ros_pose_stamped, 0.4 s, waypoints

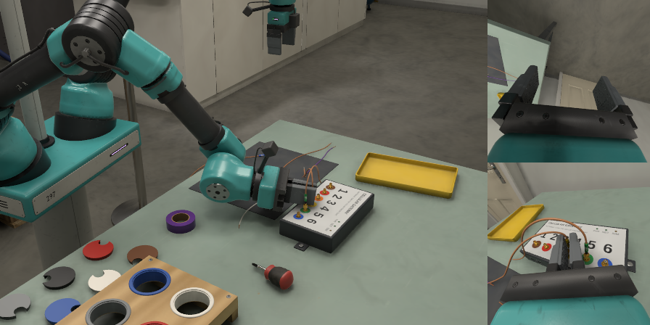R 817 -89 62, 95 28 -12, 28 -96 0, 7. L 535 441 201, 0 0 -100, 0 100 0, 94. Camera 1147 -1067 684, -39 79 -47, 90 43 -2
right_pose: {position: {x: 0.8168, y: -0.0891, z: 0.0620}, orientation: {x: -0.740, y: -0.108, z: -0.658, w: 0.094}}
right_gripper: {position: 0.0073}
left_pose: {position: {x: 0.5346, y: 0.4405, z: 0.2013}, orientation: {x: 0.000, y: 1.000, z: 0.000, w: 0.000}}
left_gripper: {position: 0.0940}

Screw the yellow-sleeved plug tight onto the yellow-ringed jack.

right_pose: {position: {x: 0.8170, y: -0.0885, z: 0.0610}, orientation: {x: -0.746, y: 0.057, z: -0.662, w: -0.050}}
right_gripper: {position: 0.0002}
left_pose: {position: {x: 0.5342, y: 0.4408, z: 0.2013}, orientation: {x: 0.000, y: 1.000, z: 0.000, w: 0.000}}
